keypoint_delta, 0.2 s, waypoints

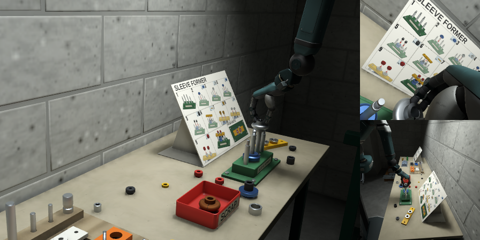R 296 381 1309, 0 100 0, -69 0 72, 21, tips 15 27 124, 24 63 125, 6 63 125. Base. Camera 555, 2 29 96, 100 -6 0

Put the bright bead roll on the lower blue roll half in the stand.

R500517500490500511510500489t503530489i497484494m500486494 B500500500
